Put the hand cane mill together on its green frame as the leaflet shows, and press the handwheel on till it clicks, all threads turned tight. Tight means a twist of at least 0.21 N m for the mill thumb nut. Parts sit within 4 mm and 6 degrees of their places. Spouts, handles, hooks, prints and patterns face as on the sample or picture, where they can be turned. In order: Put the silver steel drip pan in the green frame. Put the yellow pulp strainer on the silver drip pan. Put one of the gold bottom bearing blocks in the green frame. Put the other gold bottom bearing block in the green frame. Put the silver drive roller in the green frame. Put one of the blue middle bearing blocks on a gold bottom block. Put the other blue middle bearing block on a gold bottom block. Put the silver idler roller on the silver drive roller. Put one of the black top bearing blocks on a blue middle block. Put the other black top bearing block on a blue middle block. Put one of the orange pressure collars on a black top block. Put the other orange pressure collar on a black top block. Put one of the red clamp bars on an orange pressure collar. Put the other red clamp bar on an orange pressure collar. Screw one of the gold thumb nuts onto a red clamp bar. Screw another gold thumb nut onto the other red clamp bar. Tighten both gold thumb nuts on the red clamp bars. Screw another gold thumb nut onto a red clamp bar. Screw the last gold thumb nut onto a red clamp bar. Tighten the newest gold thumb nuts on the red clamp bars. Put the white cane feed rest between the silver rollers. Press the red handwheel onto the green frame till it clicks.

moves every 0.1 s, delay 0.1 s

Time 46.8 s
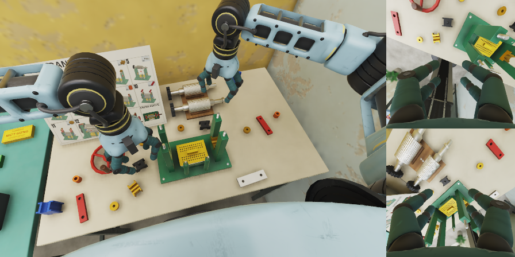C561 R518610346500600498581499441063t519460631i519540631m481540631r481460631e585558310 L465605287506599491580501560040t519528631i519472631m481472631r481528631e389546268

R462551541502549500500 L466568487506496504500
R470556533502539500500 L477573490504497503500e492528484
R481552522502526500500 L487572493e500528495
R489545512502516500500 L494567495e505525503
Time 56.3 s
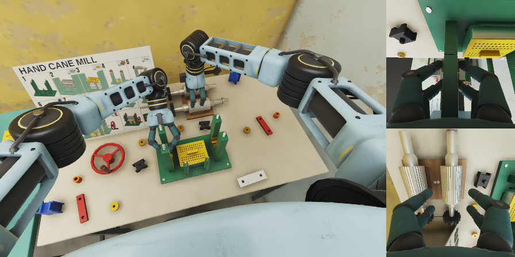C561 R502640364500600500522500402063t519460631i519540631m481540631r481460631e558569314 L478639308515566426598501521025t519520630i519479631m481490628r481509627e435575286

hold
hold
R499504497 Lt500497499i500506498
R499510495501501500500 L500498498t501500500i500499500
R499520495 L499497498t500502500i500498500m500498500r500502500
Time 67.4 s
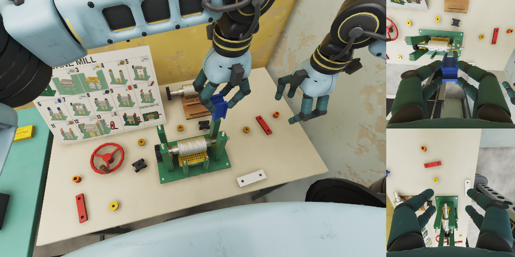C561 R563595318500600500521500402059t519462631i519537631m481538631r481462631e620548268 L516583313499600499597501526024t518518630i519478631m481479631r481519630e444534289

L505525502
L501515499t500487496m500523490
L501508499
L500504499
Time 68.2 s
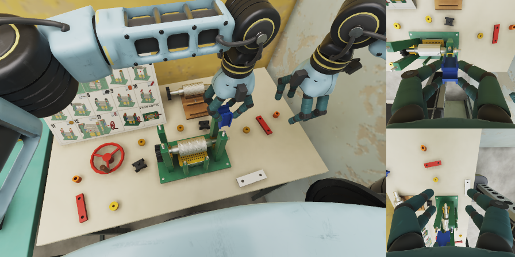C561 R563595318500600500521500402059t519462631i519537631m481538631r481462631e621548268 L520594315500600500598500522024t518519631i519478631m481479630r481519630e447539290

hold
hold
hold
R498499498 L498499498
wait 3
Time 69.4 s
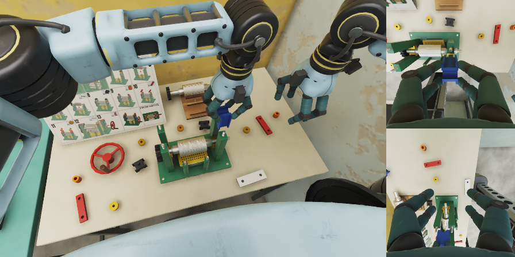C561 R563594317500600500521500402059t519462631i519537631m481538631r481462631e621548268 L519596315499600500598501521024t518519631i519478631m481479630r481519630e447540290

L499518499
L499520499
L499527498
L499534498
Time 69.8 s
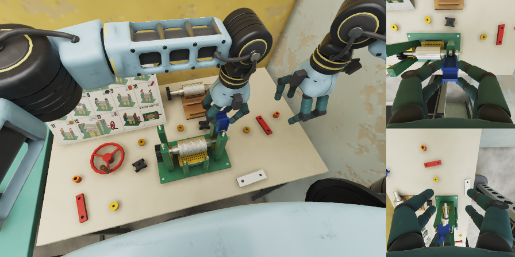C561 R563594317500600500521500402059t519462631i519537631m481538631r481462631e621548268 L519602315498600501598501521024t518519631i519478631m481479630r481519630e448542290

L499540498
L499542499
L499540499
L499536498
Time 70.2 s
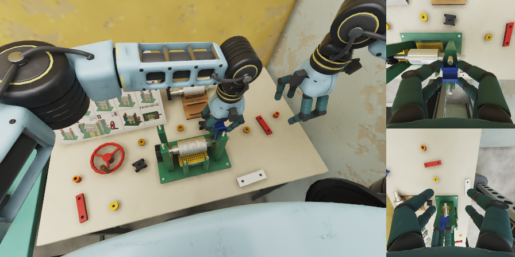C561 R563594317500600500521500402059t519462631i519537631m481538631r481462631e621548268 L519614315498600501598502521024t518519631i519478631m481479630r481519630e448548291

L499526498
L499518498
hold
hold
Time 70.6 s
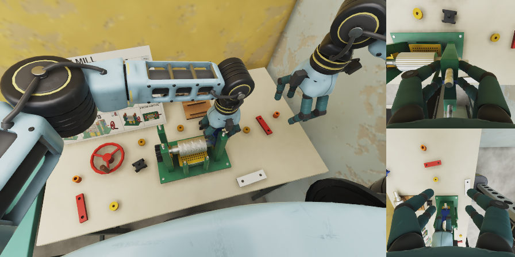C561 R563594317500600500521500402059t519462631i519537631m481538631r481462631e621548268 L519624315498600500598501521024t518519631i519478631m481479630r481519630e449553290

L499500499i500524489m500523490r500479492
hold
hold
Lt500493498i500512496m500512496r500489496
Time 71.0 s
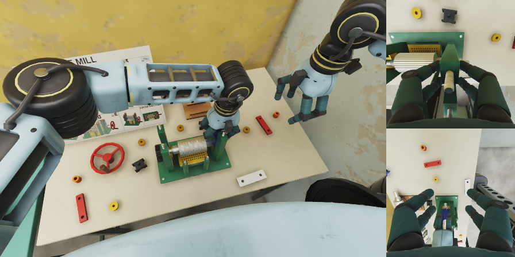C561 R563594317500600500521500402059t519462631i519537631m481538631r481462631e621548268 L519625315499600501598501521024t518519631i519479630m481479630r481520631e449554290

L499499499t500499500i500499500m500499500r500499500
L499498499t500502500i500498500m500498500r500502500
L499497499t500504500i500496500m500496500r500504500
L499492499t500507500i500495500m500495500r500505500
L499483499m500495500r500505500
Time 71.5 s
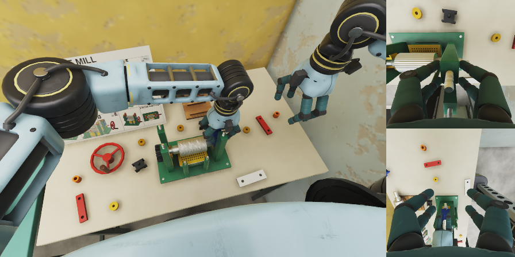C561 R563594317500600500521500402059t519462631i519537631m481538631r481462631e620548268 L519625315499600501598501521031t518522631i519475630m481476631r481523631e449553290

L499468499i500499500m500498500
L499453498t500501500
L500443498
L499441498
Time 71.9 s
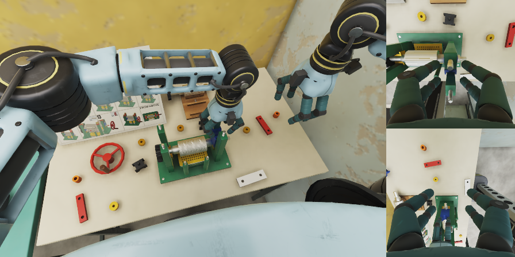C561 R563594317500600500521500402059t519462631i519537631m481538631r481462631e621548268 L519614315499600501598501521038t518527631i519473631m481473631r481527631e448549291

L499451498
L499465499
L499480499
hold
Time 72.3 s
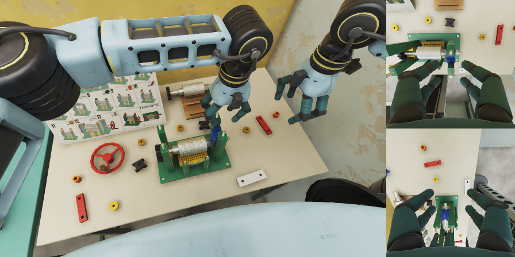C561 R563594317500600500521500402059t519462631i519537631m481538631r481462631e621548268 L519599315499600501598501521038t518527631i519473631m481473631r481527631e447541290

hold
hold
hold
B500499503
B501497514
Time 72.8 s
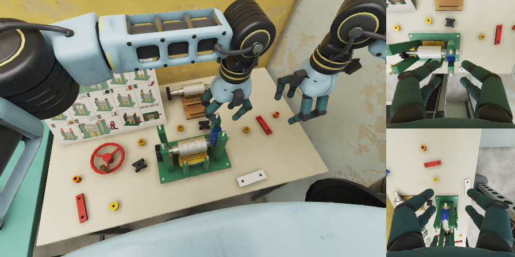C561 R563594317500600500521500402059t519462631i519537631m481538631r481462631e621548268 L519598315499600501598501521038t518527631i519473631m481473631r481527631e447540290

B503494528
B505490543
L499500500 B506487555
B507485564
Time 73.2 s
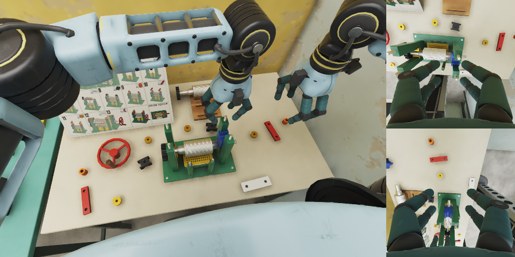C561 R563594318500600500521500402059t519462631i519537631m481538631r481462631e621548266 L519598316499600501598501521038t518527631i519473631m481473631r481527631e449541291

B508484570
B509483573
B509483573
B508485569
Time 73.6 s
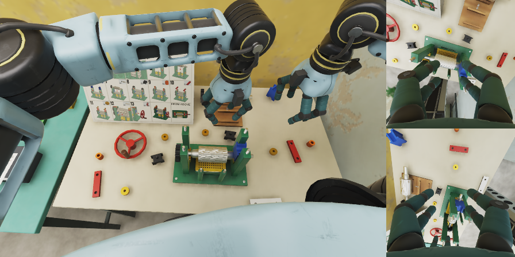C561 R563594317500600500521500402059t519462631i519537631m481538631r481462631e621548264 L519598315498600501598501521038t518527631i519473631m481473631r481527631e448540291

B507486562
B506488552
B504491539
B503495525
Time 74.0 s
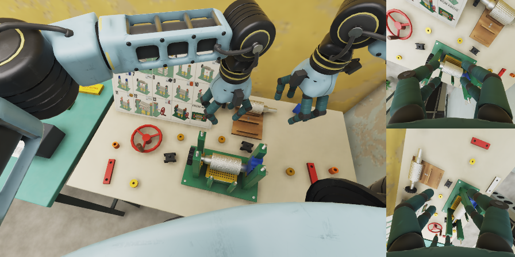C561 R563594317500600500521500402059t519462631i519537631m481538631r481462631e621548266 L519598315499600501598501521038t518527631i519473631m481473631r481527631e448540290

hold
hold
hold
hold
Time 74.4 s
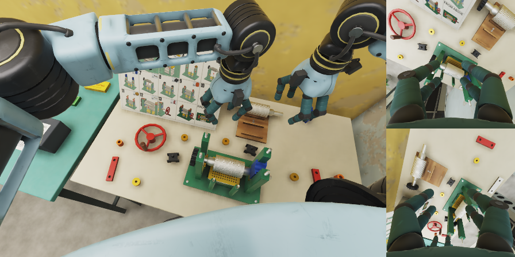C561 R563594317500600500521500402059t519462631i519537631m481538631r481462631e621548268 L519598315499600501598501521038t518527631i519473631m481473631r481527631e447540290

hold
hold
hold
hold
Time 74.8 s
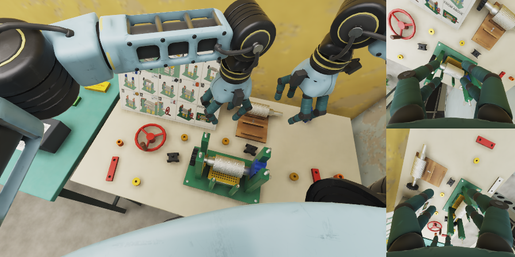C561 R563594317500600500521500402059t519462631i519537631m481538631r481462631e620548268 L519598315498600501598501521038t518527631i519473631m481473631r481527631e447540290

hold
R503502501500503500500t500505500i500495500m500495500r500505500 L493499497
R509505505500507500500 L484499495
R519511511500513500500t500505500i500495500m500495500r500505500 L468498491
R528517517500520500500t500505500i500495500m500495500r500505500 L452498488
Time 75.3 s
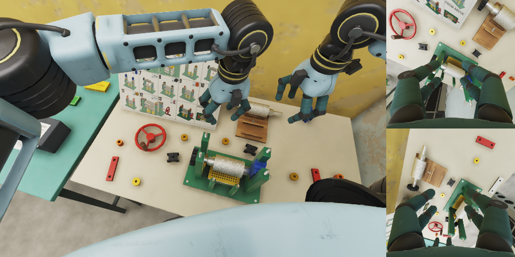C561 R564595318500600500518500402053t519466631i519535631m481535631r481465631e621548268 L518598315499600501598501521038t518527631i519473631m481473631r481527631e445540290

R539525524500528500500t500505500i500495500m500495500r500505500 L437497484
R547530531501535499500t500501500i500499500m500499500r500501500 L427496481499500500500
R554534535501539499500t500505499i500492499m500492499r500508499 L422496480
R558536536501541499500t500501500i500498500m500498500r500502500 L421496479499500500500
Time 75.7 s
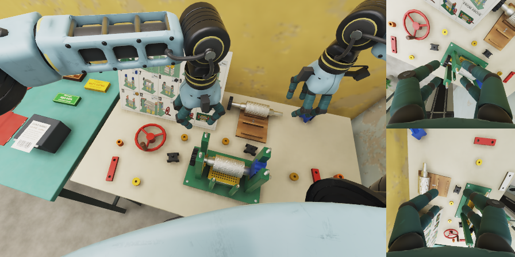C561 R575602326499600500491500400043t519470631i519530631m481530631r481470631e622547264 L500597311499600502598500521038t518527631i519473631m481473631r481527631e426539289

R560537537501542499500t500507498i500491498m500490498r500509498 L420497479
R560537537501542499500t500499500i500501500m500501500r500499500 L420497478
R559537537501542499500 L419497479
R558538536501541499500t500497501r500497501 L420496479498500500500
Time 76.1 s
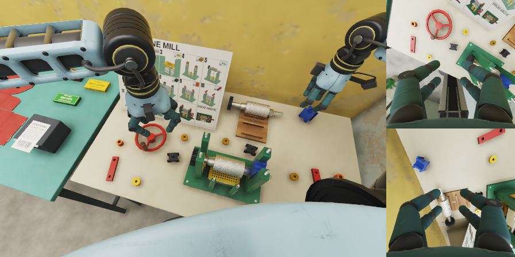C561 R595615338499600499447499415033t519475630i519524630m481524630r481475630e621549267 L474596305500600502598500521038t518527631i519473631m481473631r481527631e402539279

R554541533501538499500 L425497480
R547544529501533499500 L434497482
R534544521501524499500 L449498485
R521540513501516498500 L464498490
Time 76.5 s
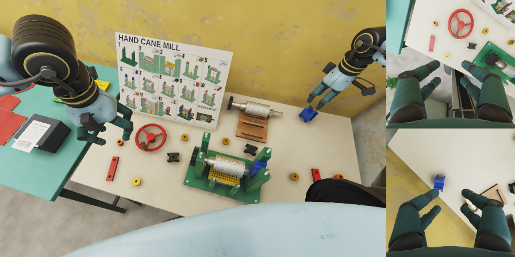C561 R613628349499600499416498446039t519472631i519527631m481528631r481472631e618554275 L450595300501600501598499521038t518527631i519473631m481473631r481527631e383542260

R510531506 L479499494
R504522502 Le497497493
R501512500
hold
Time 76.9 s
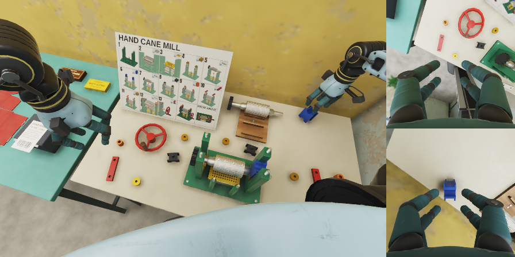C561 R619639353500600499409500458039t519472631i519527631m481528631r481472631e615558281 L441594297500600500598500520038t518527631i519473631m481473631r481527631e378543252

hold
hold
hold
R500504498501501500500
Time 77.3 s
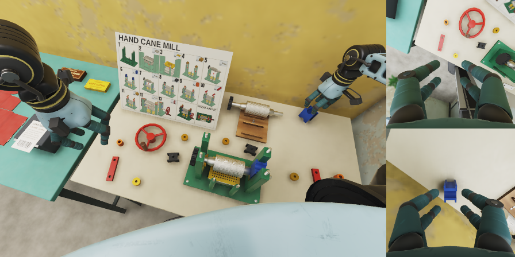C561 R619641353500600500409500458039t519472631i519527631m481528631r481472631e615559281 L440594297500600500598500521038t518527631i519473631m481473631r481527631e378542252

R500510498
R501517498
R500520498t500505500i500496500m500495500r500505500
R500518498
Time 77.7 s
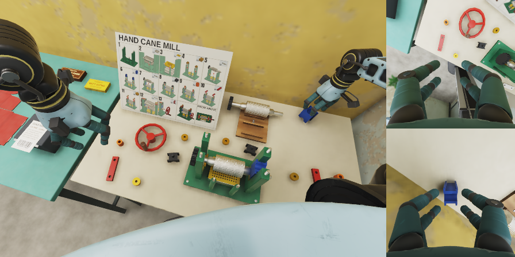C561 R619645353500600500409500459039t519472631i519527631m481528631r481472631e615560281 L440594297500600500598500521038t518527631i519473631m481473631r481527631e378542252

R499513498t500505500i500496500
R500507499t500505500i500496500m500496500r500505500
R499503499500500500500t500504500i500496500m500496500r500505500
Rt500501500i500499500m500499500r500501500
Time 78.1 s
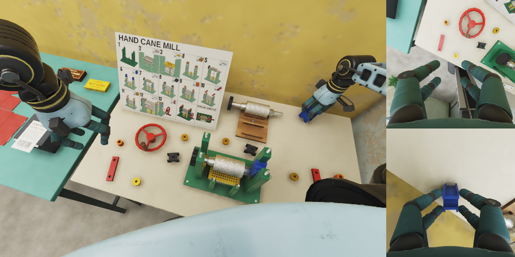C561 R619649353500600501409500459028t519478631i519523631m481523631r481478631e613562283 L440594297500600500598500521038t518527631i519473631m481473631r481527631e378542252

Rt500505498i500491498m500491498r500508498
Rt500512496i500482494m500482494r500517494
R500499499t500516494i500476490m500476490r500524490
R500493498
R499485498i500478491
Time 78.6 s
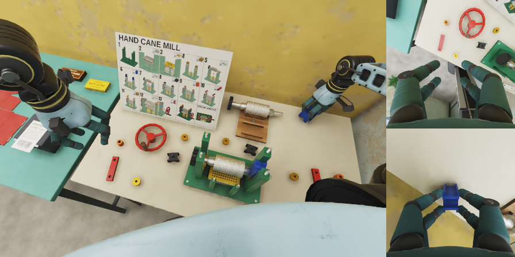C561 R619649353500600500409500459024t519480630i519521630m481520631r481480631e613562283 L440594297500600500598500521038t518527631i519473631m481473631r481527631e378542252

R496469497500498500500
R490455494500494500500
R474448486500484500500
R457448478500474500500
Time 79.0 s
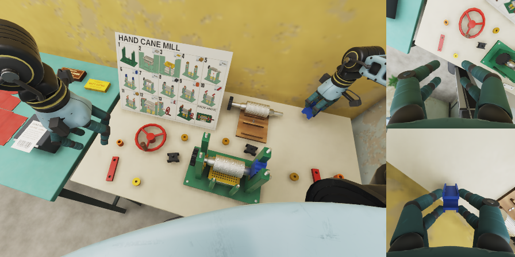C561 R617640352500600500410500455024t519480630i519521630m481520631r481480631e615559280 L440594297500600500598500521038t518527631i519473631m481473631r481527631e378542252

R442454471500465500500
R435459466500459500500
R431464464499456500500
R429466463499455500500
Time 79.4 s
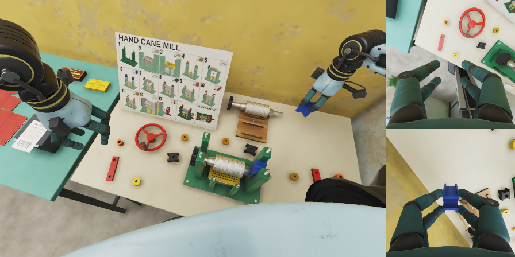C561 R599625343501600501434501425024t519480630i519521630m481520631r481480631e620552272 L440594298500600500598500521038t518527631i519473631m481473631r481527631e378542252

R428467464499456501500
R429467464499456501500
R429467464499455501500
R429467463499455500500
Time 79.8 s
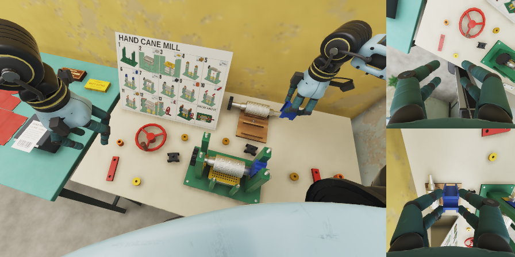C561 R576614332501600501478501402024t519480630i519521630m481520631r481480631e621550269 L440594298500600500598500521038t518527631i519473631m481473631r481527631e379542252

R429467463499455500500e489506529
R429467463499455500500e484506537
R429467464499455501500e476503545
R429467463499455500500e468504552
